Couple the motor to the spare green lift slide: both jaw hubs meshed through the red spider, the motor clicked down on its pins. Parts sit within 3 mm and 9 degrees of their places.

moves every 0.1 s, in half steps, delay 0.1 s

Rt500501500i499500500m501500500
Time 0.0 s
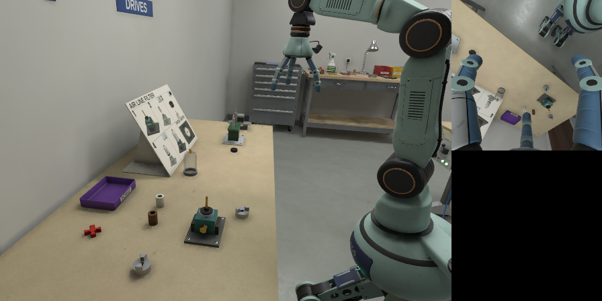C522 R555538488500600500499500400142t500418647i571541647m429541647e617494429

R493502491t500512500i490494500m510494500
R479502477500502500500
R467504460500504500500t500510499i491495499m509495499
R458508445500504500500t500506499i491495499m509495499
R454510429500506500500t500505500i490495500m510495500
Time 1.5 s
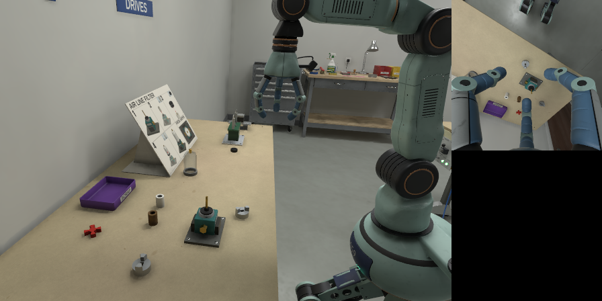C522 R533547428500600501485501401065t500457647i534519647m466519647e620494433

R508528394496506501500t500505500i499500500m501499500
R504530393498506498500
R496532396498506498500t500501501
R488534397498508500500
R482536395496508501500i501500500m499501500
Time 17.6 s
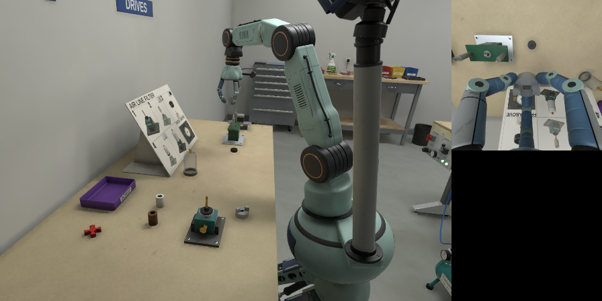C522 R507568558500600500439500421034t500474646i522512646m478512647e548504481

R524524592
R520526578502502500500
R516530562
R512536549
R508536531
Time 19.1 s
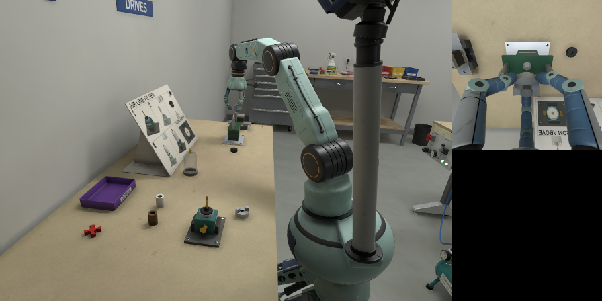C522 R514584586500600501438501421034t500474646i522512646m478512647e546518504

R500540500
R498534500502500500500
R498528500
R500520500
R500512500i488492494m514491493
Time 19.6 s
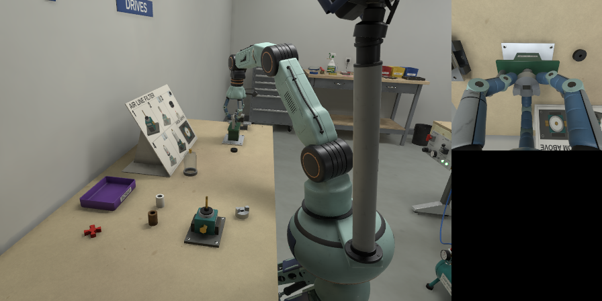C522 R514594586500600502438501422034t500474646i522512646m478512647e545519504

R500504500
hold
hold
R500506500
R500514498498500500500
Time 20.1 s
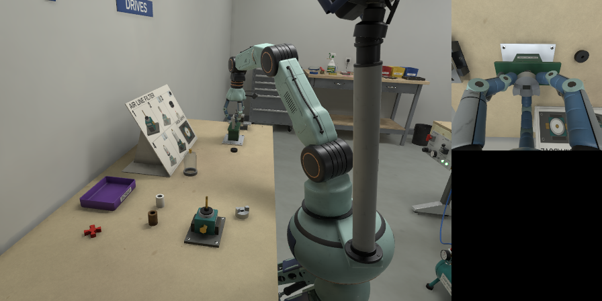C522 R514596586500600502438501422034t500474646i522512646m479512647e545519504

R500516498
R500514500
R500514500
R500514500
R500512500
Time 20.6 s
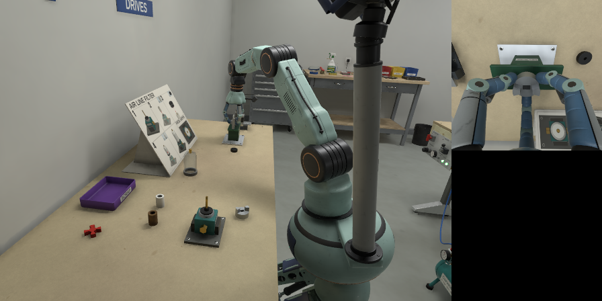C522 R514600586500600501438501422034t500474646i522512646m479512647e545520505

R500508500
R500504500
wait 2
R500502500t500506498i494496498m507495497
Rt500499500i499500500m501500500
Rt500498500i502501500m498501500
Rt500496500i503502500m497502500
Rt500494500i505503500m493504500
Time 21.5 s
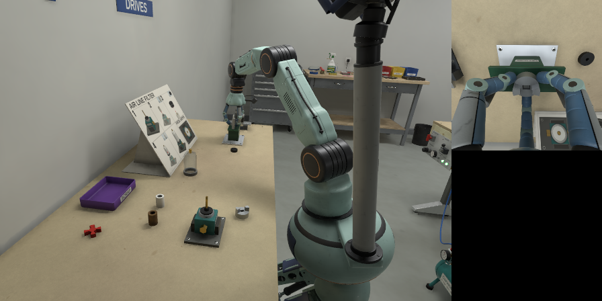C522 R514602586500600501438501422038t500472647i524513646m477513647e544520505

Ri505503500
Rt500498500i503502500m496502500
Rm499500500
Ri500501500
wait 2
R500480500t500495500i504503500m497502500
R500458500
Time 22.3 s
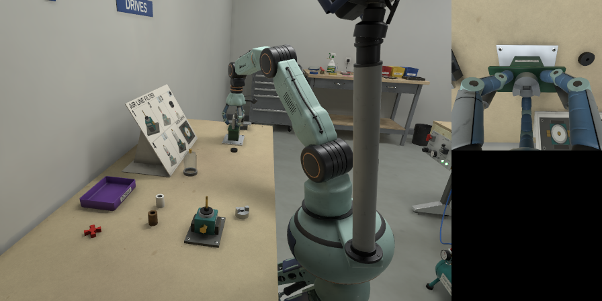C522 R514602586500600501438501422050t500467647i528516646m471516647e544520505

R502440498
R500430498t500499500
R495426493500502500500
R489430481
R478440456
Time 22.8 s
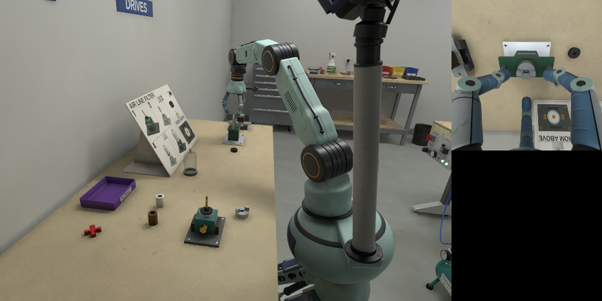C522 R513586585500600501438501422058t500462647i532519646m468518647e546517503

R467452434498502500500
R457464417
R452472408498502502500
R451480406
R451486404498504500500
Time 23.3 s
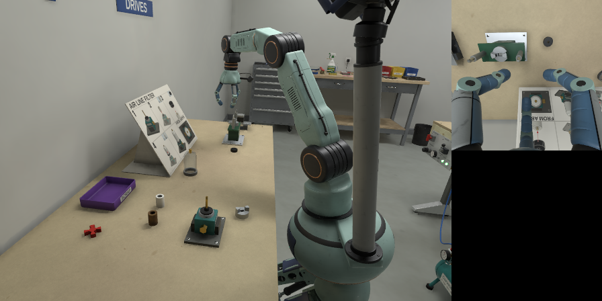C522 R504573567499600501436500423059t500462647i532519646m468518647e545509489

R449490404
R449492406498502500500
R451496404498502502500
R451498404498502502500
R451498406498502500500
